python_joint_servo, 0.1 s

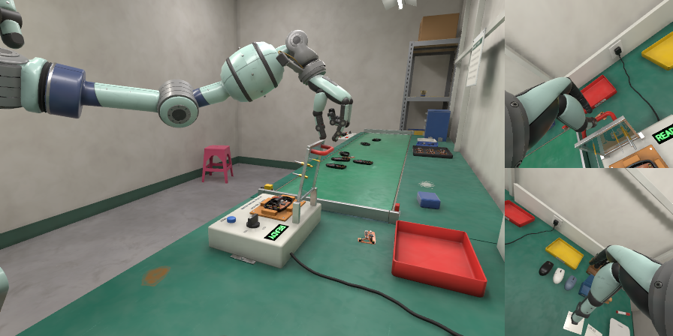R joints 125 12 -89 105 -92 92 -87, 450 62 398, 0 0 -100, 100 0 0, 96, tips 15 -12 123, 21 106 124, 4 106 125, -13 107 122. L joints 69 52 -15 50 51 -88 -23, 615 621 263, -6 0 -100, -100 1 6, 4, tips 16 -33 125, 16 -61 126, 7 -43 74, -10 -40 66. Torso joints 347. Camera 789 -52 349, -48 85 -24, 87 49 0
right.servo_j([2.185, 0.203, -1.548, 1.832, -1.611, 1.597, -1.514])
right.gripper.move(0.096)
right.move_thumb(0.015, -0.012, 0.123)
right.move_index(0.021, 0.106, 0.124)
right.move_middle(0.004, 0.106, 0.125)
right.move_ring(-0.013, 0.107, 0.122)
left.servo_j([1.207, 0.906, -0.265, 0.873, 0.887, -1.537, -0.400])
left.gripper.move(0.004)
left.move_thumb(0.016, -0.033, 0.125)
left.move_index(0.016, -0.061, 0.126)
left.move_middle(0.007, -0.043, 0.074)
left.move_ring(-0.010, -0.040, 0.066)
torso.move(0.347)

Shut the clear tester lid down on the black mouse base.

right.servo_j([2.184, 0.205, -1.548, 1.833, -1.611, 1.597, -1.516])
left.servo_j([1.174, 0.906, -0.254, 0.892, 0.892, -1.517, -0.395])
left.move_thumb(0.015, -0.033, 0.125)
left.move_index(0.015, -0.061, 0.126)
left.move_middle(0.007, -0.044, 0.074)
left.move_ring(-0.010, -0.040, 0.065)
